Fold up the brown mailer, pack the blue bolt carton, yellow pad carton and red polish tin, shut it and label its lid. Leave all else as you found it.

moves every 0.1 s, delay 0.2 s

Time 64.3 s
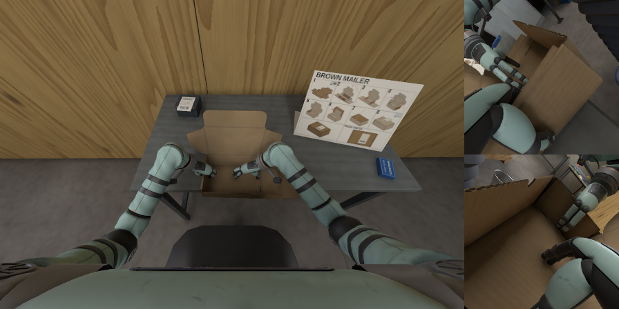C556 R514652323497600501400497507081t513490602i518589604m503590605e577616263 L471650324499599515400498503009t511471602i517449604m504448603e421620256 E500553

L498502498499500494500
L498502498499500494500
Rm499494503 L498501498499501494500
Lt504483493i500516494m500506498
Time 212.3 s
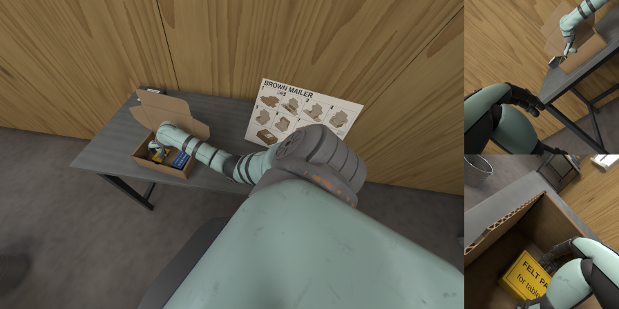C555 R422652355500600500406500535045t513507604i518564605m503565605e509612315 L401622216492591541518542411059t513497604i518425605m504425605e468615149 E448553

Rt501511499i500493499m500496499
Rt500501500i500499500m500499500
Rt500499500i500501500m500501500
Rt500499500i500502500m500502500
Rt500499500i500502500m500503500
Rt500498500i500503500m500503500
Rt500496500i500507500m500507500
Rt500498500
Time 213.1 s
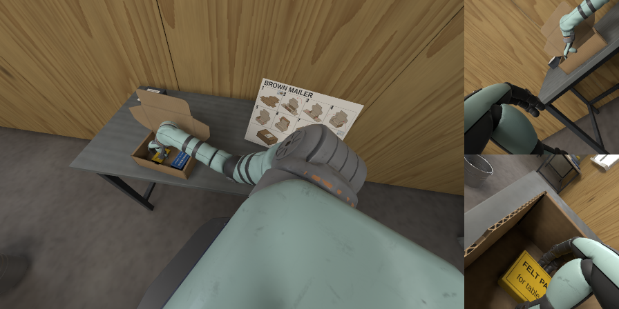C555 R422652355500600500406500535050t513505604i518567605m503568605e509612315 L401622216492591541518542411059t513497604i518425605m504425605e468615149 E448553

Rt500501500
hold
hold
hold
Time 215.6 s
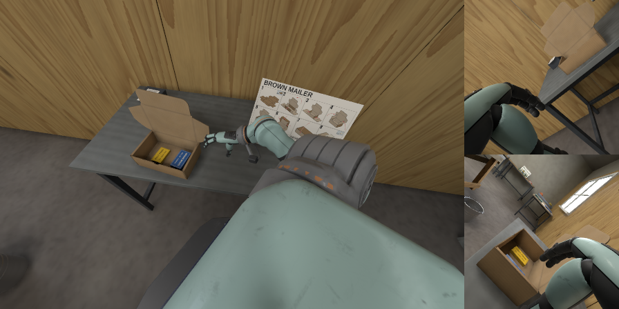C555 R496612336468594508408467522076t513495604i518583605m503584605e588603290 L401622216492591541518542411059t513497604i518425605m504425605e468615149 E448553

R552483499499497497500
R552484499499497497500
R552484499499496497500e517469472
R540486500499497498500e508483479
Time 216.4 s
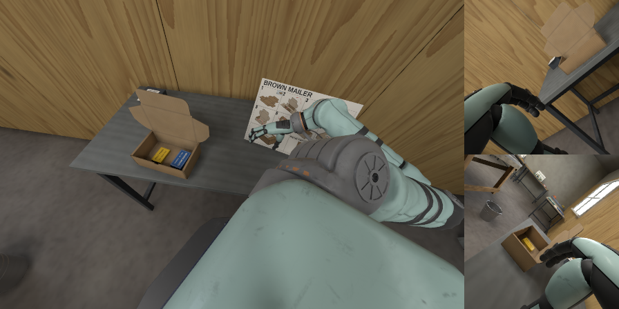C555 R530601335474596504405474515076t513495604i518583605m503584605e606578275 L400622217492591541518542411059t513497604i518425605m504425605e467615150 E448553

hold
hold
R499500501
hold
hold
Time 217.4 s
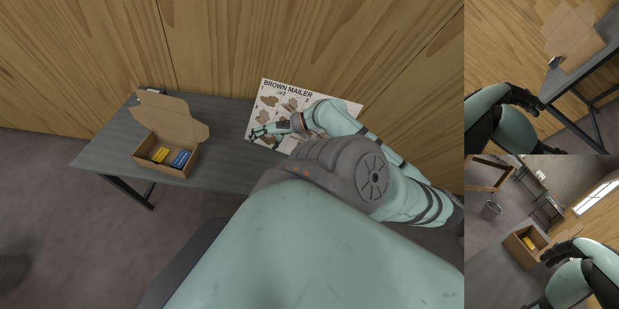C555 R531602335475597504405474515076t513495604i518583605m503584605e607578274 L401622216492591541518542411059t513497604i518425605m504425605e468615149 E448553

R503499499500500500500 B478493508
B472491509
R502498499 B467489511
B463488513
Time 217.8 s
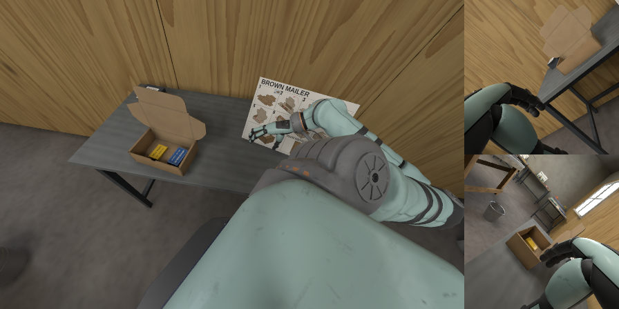C555 R531602335475597504404475515076t513495604i518583605m503584605e607578275 L401622216492591541518542411059t513497604i518425605m504425605e468615149 E448553

B458487515
B454485516
R501499499 B450484518
B445483519
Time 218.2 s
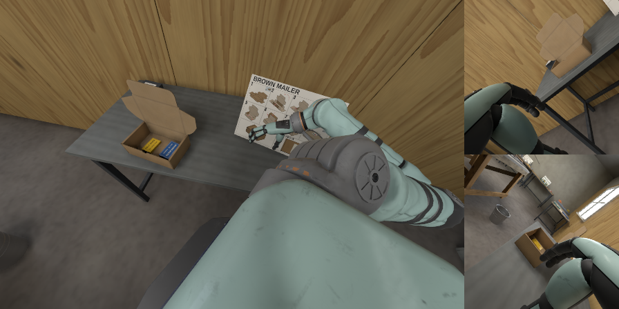C555 R531602335475597504404475515076t513495604i518583605m503584605e607578275 L401622217492591541518542411059t513497604i518425605m504425605e468615149 E448553

B442481520
B440480521
B437480522
B435479523
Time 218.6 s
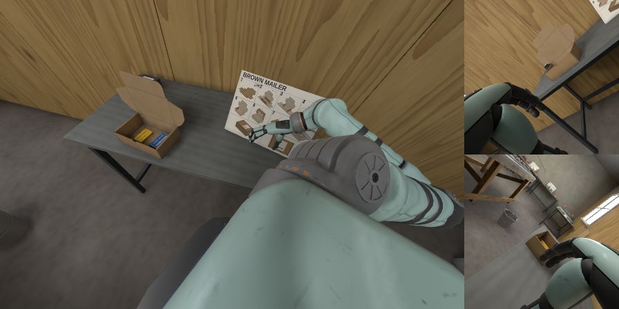C555 R530602335475597504404474515076t513495604i518583605m503584605e606578275 L401622217492591541518542411059t513497604i518425605m504425605e468615150 E448553

B434478523
B433478524
B432478524
B431478524
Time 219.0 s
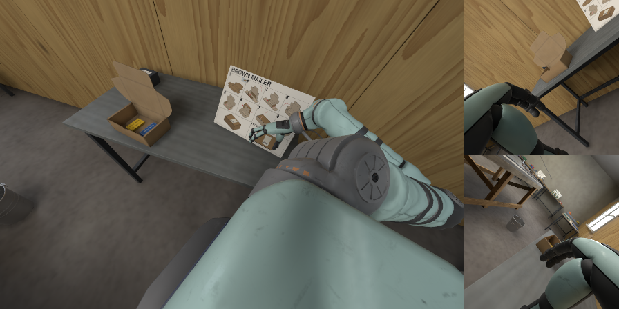C555 R530602335475597504404474515076t513495604i518583605m503584605e606578275 L401622217492591541518542411059t513497604i518425605m504425605e468615150 E448553

B431478524
B433478524
B434478523
B435479522
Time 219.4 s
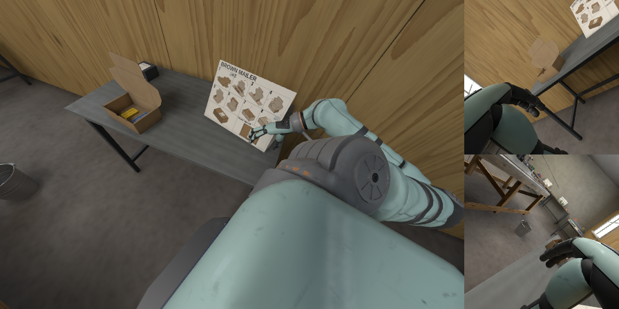C555 R530602335475597504405474515076t513495604i518583605m503584605e606578275 L400622217492591541518542411059t513497604i518425605m504425605e467615150 E448553

B438480522
B441480521
B443481520
B446483519
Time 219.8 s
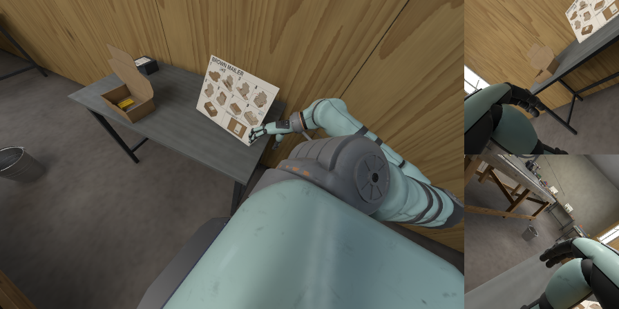C555 R530602335475597504405474515076t513495604i518583605m503584605e605578276 L400622217492591541518542411059t513497604i518425605m504425605e467615150 E448553

B450484517
B454485516
B459487515
B463489513
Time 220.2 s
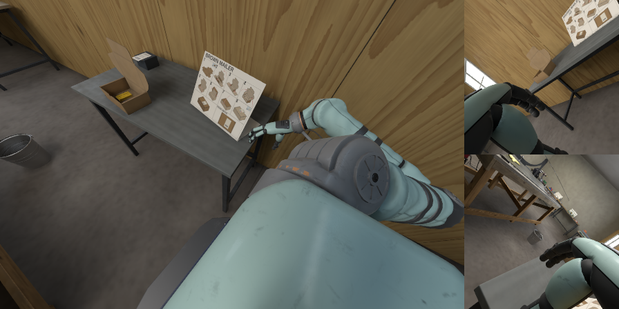C555 R530602335474597504405474515076t513495604i518583605m503584605e605578276 L400622217492591541518542411059t513497604i518425605m504425605e467616150 E448553

B468490511
B474492509
B479494507
B484495505
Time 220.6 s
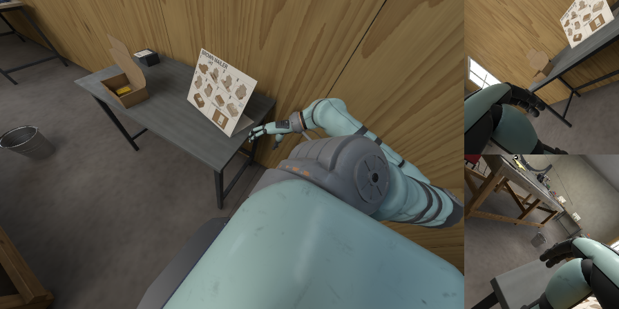C555 R530602335474597504405474515076t513495604i518583605m503584605e605578276 L400622217492591541518542411059t513497604i518425605m504425605e466616150 E448553

B490496504
B496498502
B498496502
B498489506
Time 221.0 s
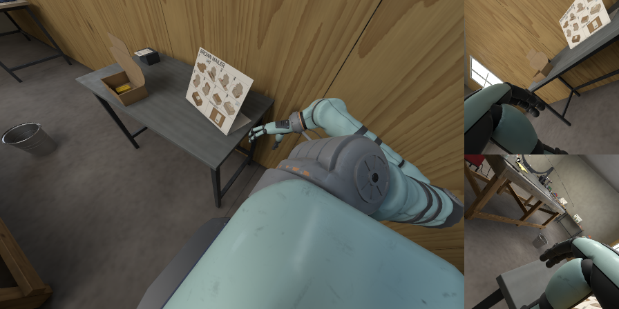C555 R530602335474597504405474515076t513495604i518583605m503584605e605578276 L400622217492591541518542411059t513497604i518425605m504425605e466616150 E448553

B496479511
B494469516
B492460520
B491452524
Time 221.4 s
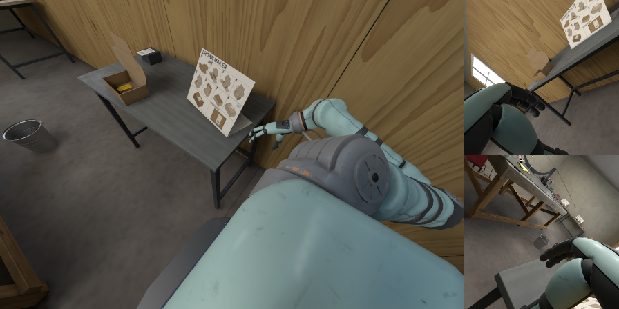C555 R531601335475597504404475515076t513495604i518583605m503584605e608578276 L401623217492591542518542411059t513497604i518425605m504425605e470616151 E448553

B490446528
B489441531
B488437532
B488436533
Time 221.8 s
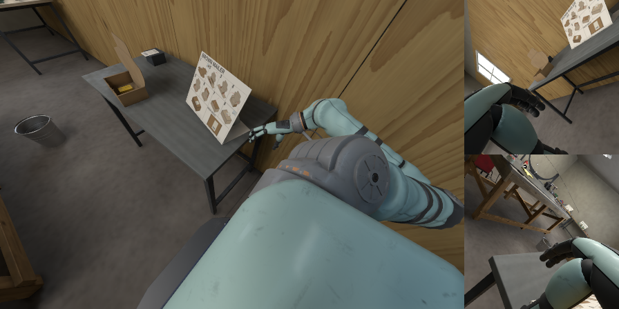C555 R530602335475597504404474515076t513495604i518583605m503584605e606578275 L401622217492591541518542411059t513497604i518425605m504425605e468615150 E448553

B488435534
B488435533
B488438531
B489442530
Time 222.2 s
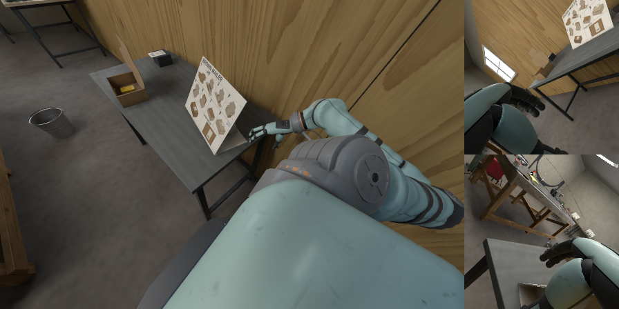C555 R530602335475597504405474515076t513495604i518583605m503584605e606578275 L400622217492591541518542411059t513497604i518425605m504425605e467615150 E448553

B491448527
B492455523
B492463519
B494472515
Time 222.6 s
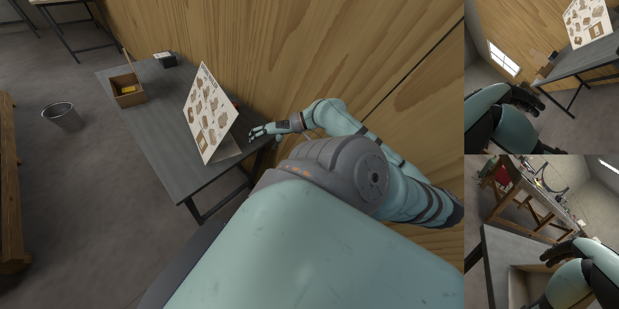C555 R530602334474597504405474515076t513495604i518583605m503584605e605577274 L400622216492591541518542411059t513497604i518425605m504425605e466615149 E448553

B496482510
B498491505
hold
hold
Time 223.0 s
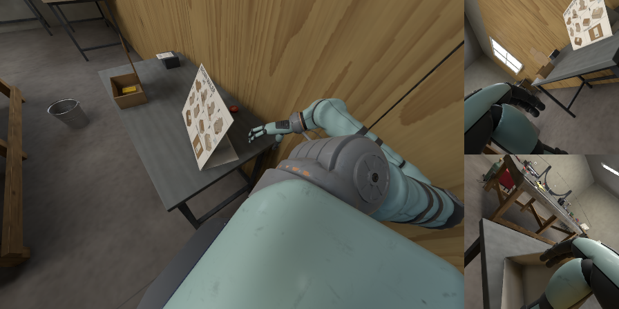C555 R530602334474597504405474515076t513495604i518583605m503584605e605577274 L400622216492591541518542411059t513497604i518425605m504425605e466615148 E448553

hold
hold
hold
hold
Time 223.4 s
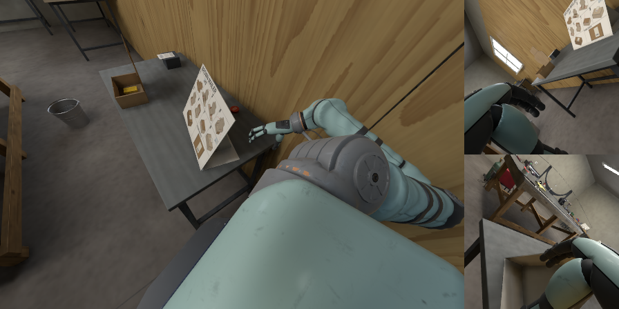C555 R530602335475597504404474515076t513495604i518583605m503584605e606578275 L401622217492591541518542411059t513497604i518425605m504425605e468615150 E448553

hold
hold
hold
R499501500e502498500 L499502500e497497490
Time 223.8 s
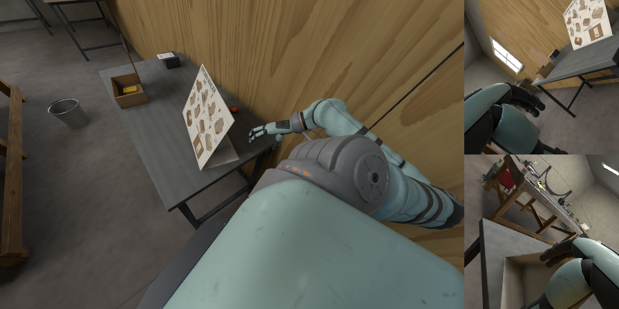C555 R530602335475597504405474515076t513495604i518583605m503584605e606578275 L400622217492591541518542411059t513497604i518425605m504425605e467615149 E448553

R499508501e503497501 L499508500e493493475
R499515500e503501501 L499515500e490494468
R499520500e501506500 L499521500e489497470
R498524500e499511499 L499526500500500500500e490499475
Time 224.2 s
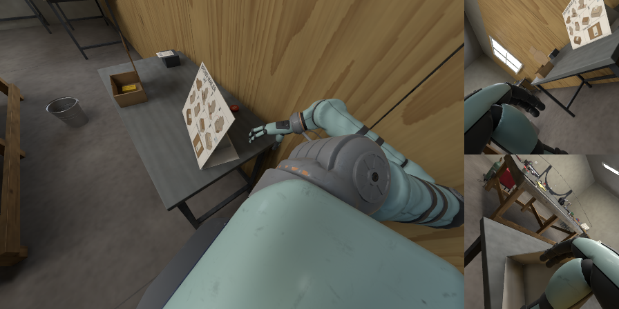C555 R531602334475597504404474515076t513495604i518583605m503584605e608574274 L401623216492591541518542411059t513497604i518425605m504425605e466610140 E448553

R498524501499500499500e498513499 L499524501e491502481
R500522501e497514498 L500522501500500499500e492504486
R500519501500500500500e497513497 L500520500e493505489
R499518500e497513497 L500518500e494505490
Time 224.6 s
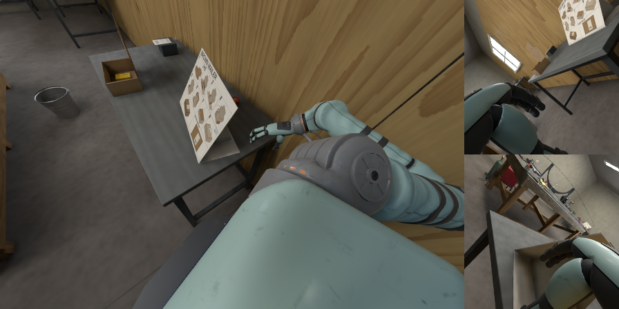C556 R535603331476597503404475515076t513495604i518583605m503584605e611569271 L405624213493591540518541411059t513497604i518425605m504425605e465600128 E448553

R499518500e496513497 L499517500e493505491
R500518500e496514496 L499518500e493505492
R500517500e495514496 L500518500e493504492
R500518500e495515496 L500518500e492503492
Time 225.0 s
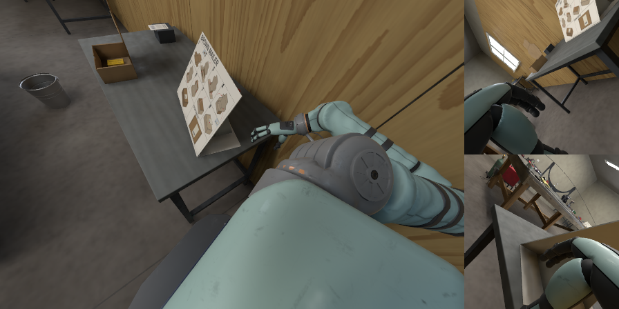C558 R539602328475597503404475515076t513495604i518583605m503584605e613565266 L409622210493591541518541411059t513497604i518425605m504425605e466592121 E448553

R500517500e494514496 L500516500e491501492
R500511500e495511495 L499510501501500501500e491498492
R500503500501500501500e497505496 Le492494493
Re499501498 L500499500
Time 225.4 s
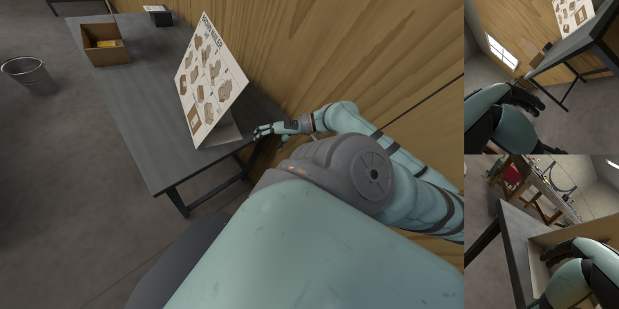C559 R544599324475597504404475516076t513495604i518583605m503584605e615561260 L413619207493591541517542411059t513497604i518425605m504425605e466582114 E448553

hold
hold
hold
R496500521498508499500e499515516 L500500500
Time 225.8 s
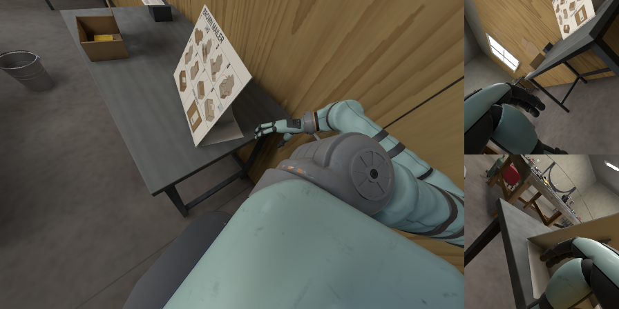C559 R544598324474597505405474515076t513495604i518583605m503584605e615560259 L413618207492591541517542411059t513497604i518425605m504425605e465580113 E448553

R491501542497515498500e498527534
R490501550497518497500e498519542 Le500500500
R491501550498519497500e499504544
R491500549498519497500e498497543 Le501501500
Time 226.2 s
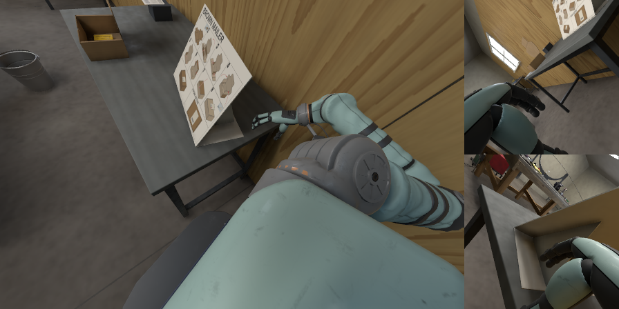C559 R542598338478597505408478533076t513495604i518583605m503584605e615567271 L413618207492591541517542411059t513497604i518425605m504425605e465580113 E448553

R490499549498519497500
R491500549499518497500
R491501549499518497500
R490500549498519498500
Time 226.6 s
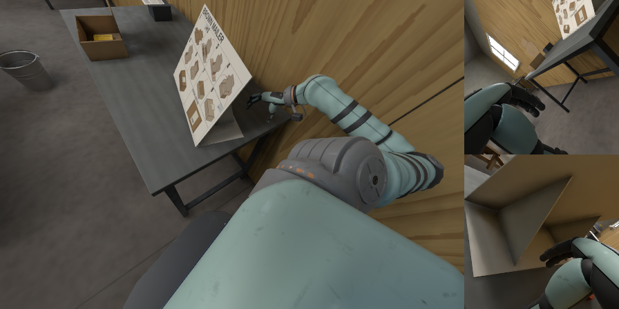C559 R538599360484598506420483558076t513495604i518583605m503584605e613564292 L413618207492591541517542411059t513497604i518425605m504425605e465580113 E448553

R490500549498519498500
R491500549499519497500
R491500549499519497500
R491499548498518497500
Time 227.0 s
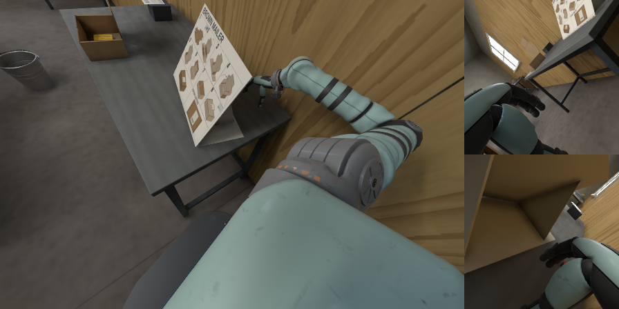C559 R534600382489599505439489578076t513495604i518583605m503584605e606559310 L413618207492591541517542411059t513497604i518425605m504425605e465580113 E448553

R490499549498518497500
R490500549499519497500e467482538 Le500500500
R491500548499518497500e464480536
R492499547499518497500e461484533 Le501501500
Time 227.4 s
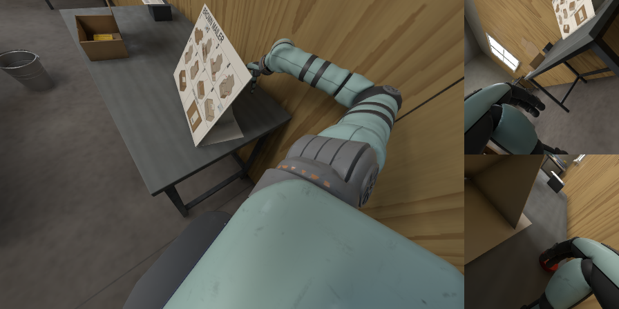C559 R530601403494600503462495593076t513495604i518583605m503584605e593551328 L413618207492591541517542411059t513497604i518425605m504425605e465580113 E448553

R494497546499518498500e460503529 Le500501501
R494496547499518498500e456522528
R492499547499517497500
R492499531500511498500
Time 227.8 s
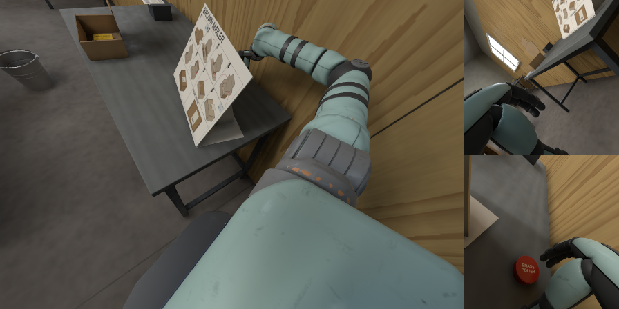C559 R527601424498600500488500599076t513495604i518583605m503584605e575552342 L414618206492591541517542411059t513497604i518425605m504425605e466580113 E448553

R495499510501505499500
R500498500
hold
hold
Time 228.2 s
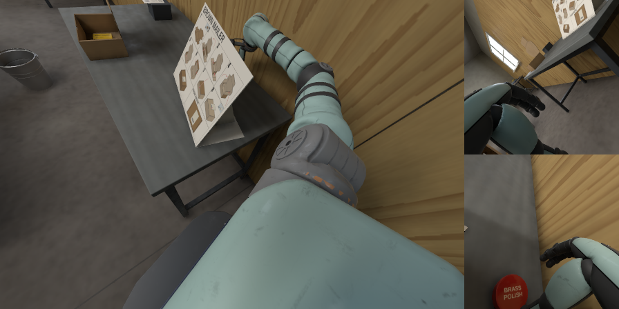C559 R525601432500600499499501600076t513495604i518583605m503584605e566557346 L414618206493591541517542411059t513497604i518425605m504425605e466580112 E448553

hold
hold
R501498498
hold
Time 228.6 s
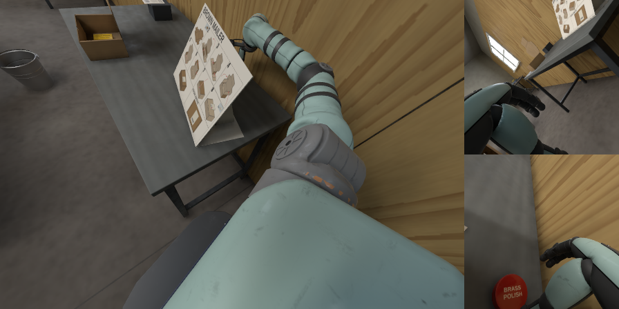C559 R525601432500600499499501600076t513495604i518583605m503584605e566557346 L414618206493591541517542411059t513497604i518425605m504425605e466580112 E448553

hold
hold
hold
R500515501
R500530502
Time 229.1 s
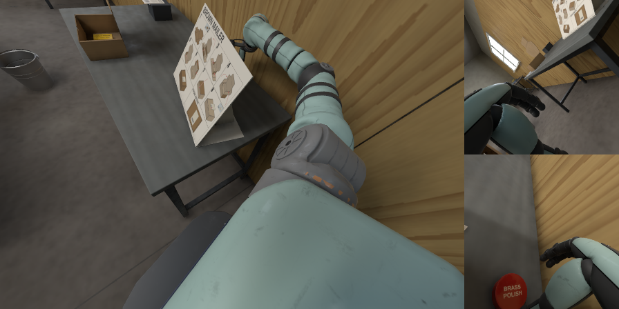C559 R525601432500600500499500600076t513495604i518583605m503584605e566557346 L414618206493591541517542411059t513497604i518425605m504425605e466580112 E448553

R499528501
R500520499
R501516498
R500514498
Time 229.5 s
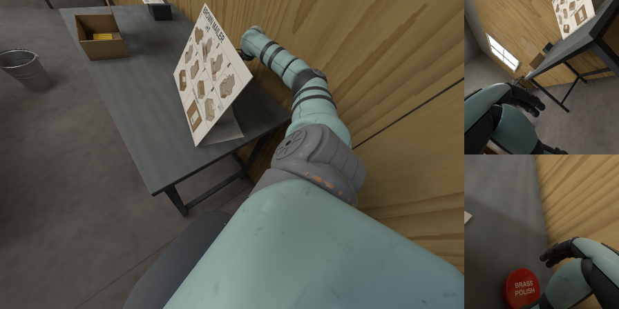C559 R525612433500600499499501600076t513495604i518583605m503584605e564563345 L414618206493591541517542411059t513497604i518425605m504425605e466580112 E448553

R500508499
R500502499
hold
Rt500503500i500496500m500497500
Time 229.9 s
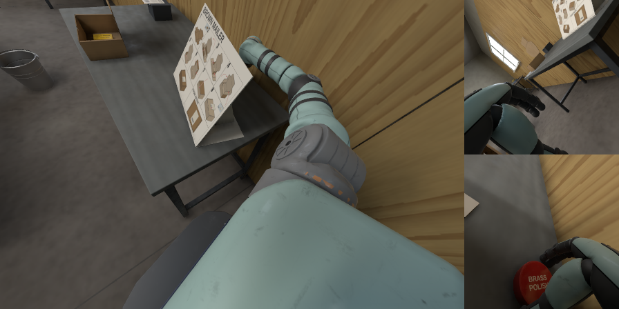C559 R525617433500600500499500600076t513495604i518583605m503584605e563565345 L414618206493591541517542411059t513497604i518425605m504425605e466580112 E448553

Rt500505500i500494500m500495500
Rt500505500i500494500m500495500
Rt500505500i500494500m500494500
Rt500505500i500493500m500494500
Rt500505500i500494500m500495500
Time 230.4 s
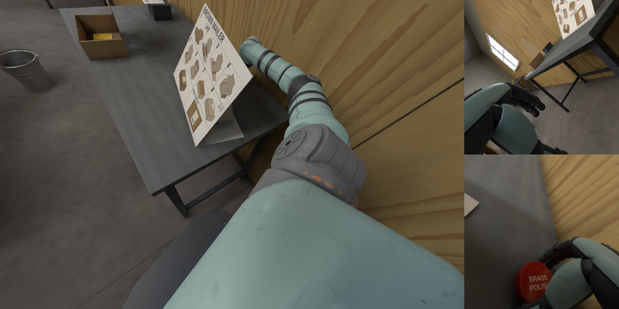C559 R525617433500600500499500600064t513501605i518576605m503580605e563565345 L414618206493591541517542411059t513497604i518425605m504425605e466580112 E448553

Rt500505500i500494500m500495500
Rt500505500i500494500m500495500
Rt500501500i500499500m500495500
Rt500499500m500495500
